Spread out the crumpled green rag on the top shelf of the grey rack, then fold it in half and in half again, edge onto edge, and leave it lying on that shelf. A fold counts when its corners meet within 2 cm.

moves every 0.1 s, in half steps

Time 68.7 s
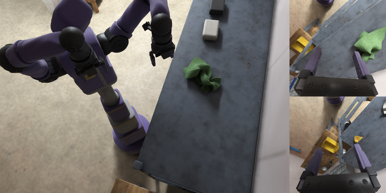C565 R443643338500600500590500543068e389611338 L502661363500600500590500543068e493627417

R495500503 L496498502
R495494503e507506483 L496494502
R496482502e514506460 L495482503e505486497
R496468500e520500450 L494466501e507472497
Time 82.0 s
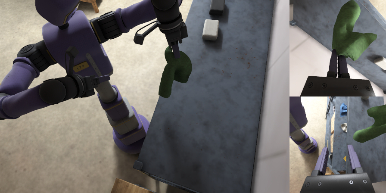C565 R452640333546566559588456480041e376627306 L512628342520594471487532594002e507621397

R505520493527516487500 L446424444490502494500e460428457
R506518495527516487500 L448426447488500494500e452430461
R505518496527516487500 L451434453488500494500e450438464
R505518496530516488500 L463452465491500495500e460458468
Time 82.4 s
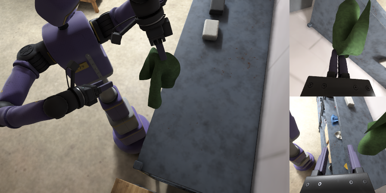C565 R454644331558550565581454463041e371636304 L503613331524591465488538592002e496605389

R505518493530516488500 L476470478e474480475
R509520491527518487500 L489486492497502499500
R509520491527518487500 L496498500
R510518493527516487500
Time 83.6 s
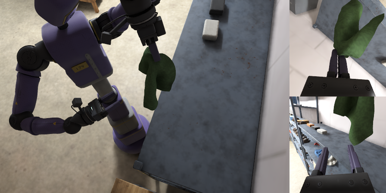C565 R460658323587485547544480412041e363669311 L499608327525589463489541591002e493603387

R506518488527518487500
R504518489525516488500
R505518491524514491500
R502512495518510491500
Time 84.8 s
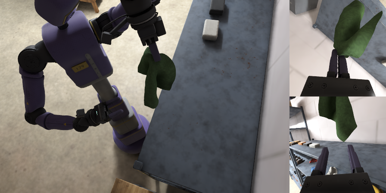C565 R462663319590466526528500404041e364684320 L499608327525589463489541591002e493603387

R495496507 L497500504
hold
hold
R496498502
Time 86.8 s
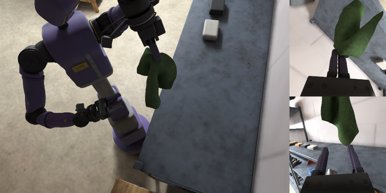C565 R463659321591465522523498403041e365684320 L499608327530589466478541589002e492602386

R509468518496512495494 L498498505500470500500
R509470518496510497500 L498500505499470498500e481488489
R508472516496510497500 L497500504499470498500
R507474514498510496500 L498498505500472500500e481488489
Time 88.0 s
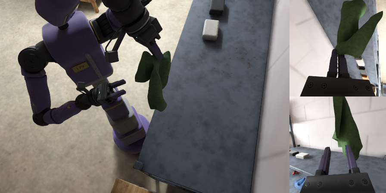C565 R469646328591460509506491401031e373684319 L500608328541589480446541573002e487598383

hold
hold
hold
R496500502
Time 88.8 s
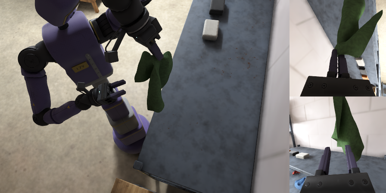C565 R469646328591460509506491401031e373685319 L500608328541589480446541573002e487598383

hold
R496498502
hold
hold
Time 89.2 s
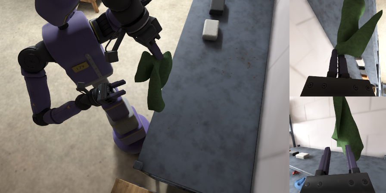C565 R469646328591460510507491401031e373685319 L500608328541589480446541573002e487598383

hold
R504496503501498497500
R511492504501494493500
R523486502501490488500
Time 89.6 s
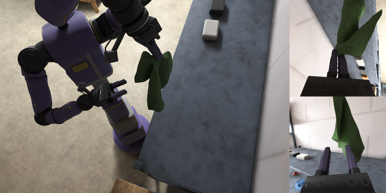C565 R470645328591459511508492401031e375685319 L500608328541589480446541573002e487598383

R533480504502488486500
R537478507503490488500
R535478508501494493500
R531478509501498497500
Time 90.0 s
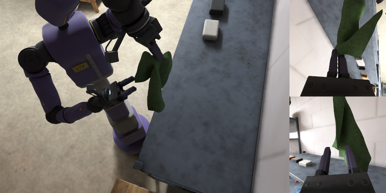C565 R479641328585450517515492401031e387686321 L500608328541589480446541573002e487598383

R525480510500500500503
R516484506500500500500
R508490503
hold
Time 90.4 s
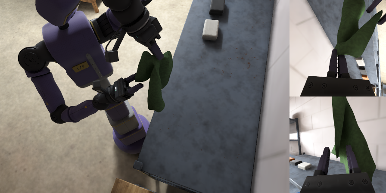C565 R484638329585450517516492402034e392684320 L500608328541589480446541573002e487598383

R497498504
R496498502500500500483
hold
R495500503
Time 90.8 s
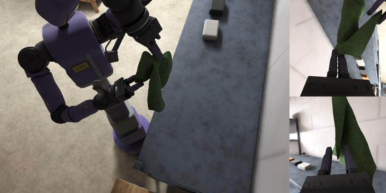C565 R485637329585450517516492402018e393684320 L500608328541589480446541573002e487598383

hold
R495498503
R495498503500500500483
hold
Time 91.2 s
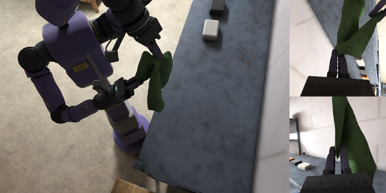C565 R485638330585450517515492402003e393684320 L500608328541589480446541573002e487598383

hold
hold
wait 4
R494496501499502503500
R492492497498502505500 L495500503500500500515
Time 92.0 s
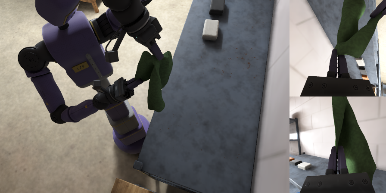C565 R484637330586451517515492401002e392683320 L500608328541589480446541573002e487598383

R489488496495502509500
R488488493495502513500 L495498503500498500528
R487486491494502516500
R485484492493504517500 L495498503500500500526
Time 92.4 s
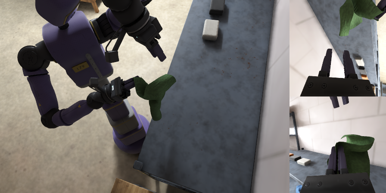C565 R483635328590460517514490402002e388674312 L500608328541589480445541573030e486598383

R486484494493504519500 L495492507497502504500
R488484494492502521500 L494482512494502510505
R488486494490504525500 L494480514491506518500
R486488494490506529500e474396479 L494486514487508524500
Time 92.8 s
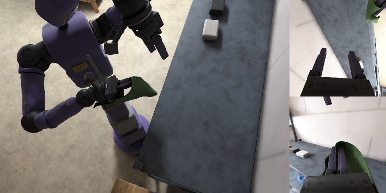C565 R481632326596477516514487402002e382656304 L500605329533591476444540573047e487598384

R487488491489506532500 L496508511487510528500
R487488491487504533500 L496528506488514530500
R487488491487506533500 L496538502488516530500
R487486491487506533500 L496542502489514532500
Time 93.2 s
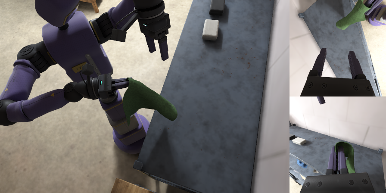C565 R478630323599502513513482403002e377630305 L500610330509593465443534575047e494604389

R485486492487506533500 L496542502489514532500
R483486493487506533500 L495540503489516532500
R482486491489506532500 L493540503489516532500
R481484489489508532500 L495540503489514532500e526538517
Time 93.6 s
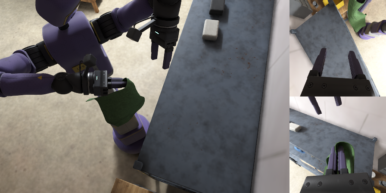C565 R476628321596525509515478404002e375603320 L500618330485589458444527578047e502614393

R481484489487508533500 L495540503490514529500
R481484489486506531500 L495538503490514529500
R481486487486506531500 L496538502489516532500
R481486487487506533500e542476569 L496538500489516532500
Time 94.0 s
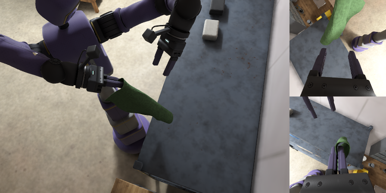C565 R473625318586551500517472405002e381588341 L500628331456577454448520583047e507623398

R481486487487506533500e538488546 L496538500488514530500
R479488488487506533500e533496526 L495536503488514530500
R479488488489506532500e531500514 L495536504491516531500
R480486490489506532500e534504506 L495536504491516531500
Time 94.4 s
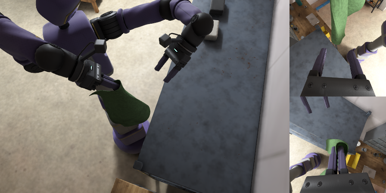C565 R469622315570571491520468407002e387586349 L500637331434559455454515587047e510631400

R480486490487506533500e537506502 L495536504488514530500
R480486490487506533500e540508501 L498536505488514530500
R478486491489506532500e540512496 L498536505488514530500
R478486491489506532500e542516491 L495534504490514529500e505538478
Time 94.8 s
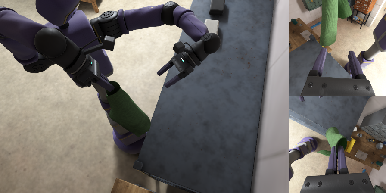C565 R466619312549585481524466409002e394587350 L501645331417537458460513591047e511637399

R480486490489506532500e544518486 L489534505490510529500e503552483
R480486490490504529500e543520484 L483534506489502532500e501564497
R482490495492502520500e534518488 L477532509490494529500e496566515
R487494500494502512500e526514490 L474530510491488527500e492566526
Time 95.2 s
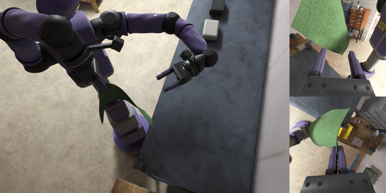C565 R463616309529592473528464411002e400590349 L499653332410513458460511591047e511650400

R488496503498502505500 L472526511491486527500e485570529
L471526509491486528500e481570525
R492500502500500500500 L471530509490484529500e475570527
L471530509490482529500e467572529
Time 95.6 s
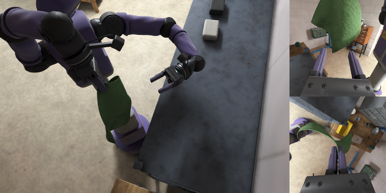C565 R462615310527592472528465411002e401591348 L494658333414493450449508586047e507664408

L474530510490484529500e463570524
L477528511490484529500e459566520
L480522510492486524500e462552514
R495500503 L484516508494492516500e472536507
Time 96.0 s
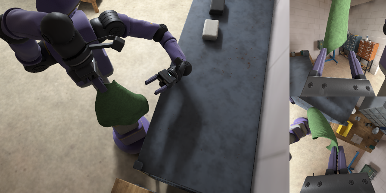C565 R462615310526592472528465411002e402591348 L489665335427469440436501577047e498678414

L489508505497496508500e487520500
Le496508495
hold
hold
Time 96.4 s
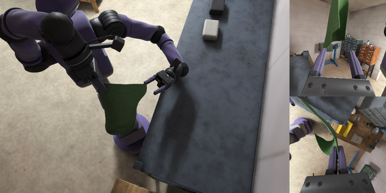C565 R462615309527592472528465411002e402591348 L489667335429466439435500576047e496680415

hold
hold
L493498503
R492500502 L492498502
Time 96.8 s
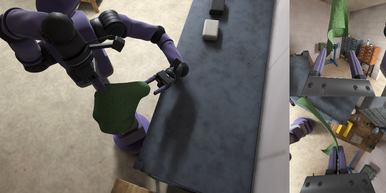C565 R462615309527592472528465411002e402591348 L488667336429466439435500576047e496680415

R492500502
L494498501
hold
hold
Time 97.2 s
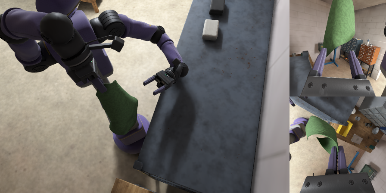C565 R462615309527592472528465411002e402591348 L488667335429466439435500576047e496681415

hold
hold
hold
hold
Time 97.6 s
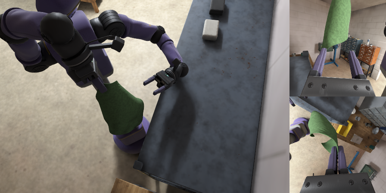C565 R462615309526592472528465411002e402591348 L488667335429466439435500576047e496681415

hold
hold
hold
hold
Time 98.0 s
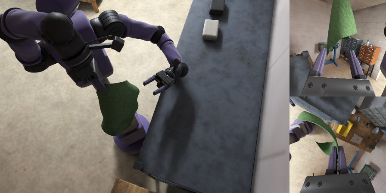C565 R462615309527592472528465411002e402591348 L488667335429466439435500576047e496681415

hold
hold
hold
hold
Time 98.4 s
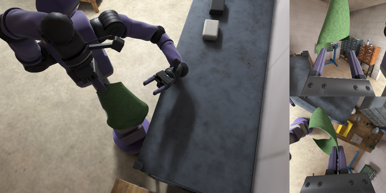C565 R462615309527592472528465411002e402591348 L488667335429466439435500576047e496681415

hold
hold
hold
hold
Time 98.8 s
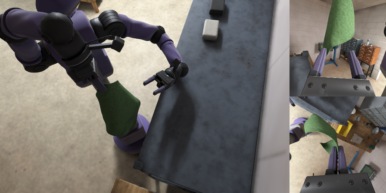C565 R462615309527592472528465411002e402591348 L488667335429466439435500576047e496681415

hold
hold
hold
hold
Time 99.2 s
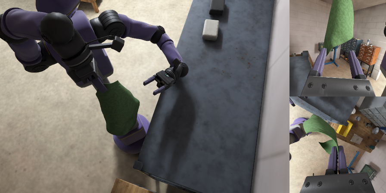C565 R462615309527592472528465411002e402591348 L488667335429466439435500576047e496681415

hold
hold
hold
hold
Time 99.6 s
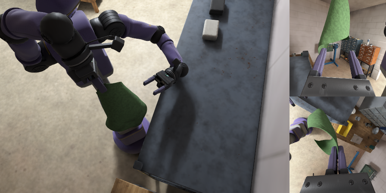C565 R462615309527592472528465411002e402591348 L488667335429466439435500576047e496681415

hold
hold
hold
hold
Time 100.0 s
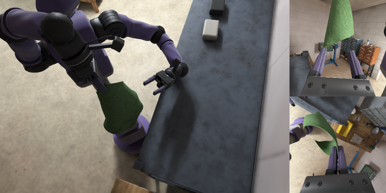C565 R462615309527592472528465411002e402591348 L488667335429466439435500576047e496681415

hold
hold
hold
hold
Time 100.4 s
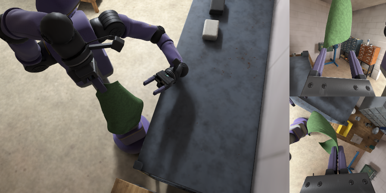C565 R462615309527592472528465411002e402591348 L488667335429466439435500576047e496681415

hold
hold
hold
hold
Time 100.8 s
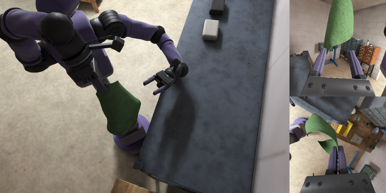C565 R462615309527592472528465411002e402591348 L488667335429466439435500576047e496681415

hold
hold
hold
hold
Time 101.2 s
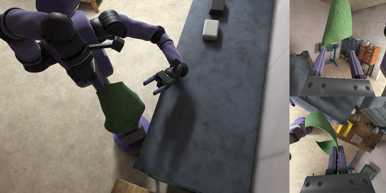C565 R462615309527592472528465411002e402591348 L488667335429466439435500576047e496681415

hold
hold
hold
hold
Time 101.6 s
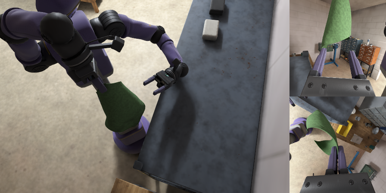C565 R462615309527592472528465411002e402591348 L488667335429466439435500576047e496681415

hold
hold
hold
hold
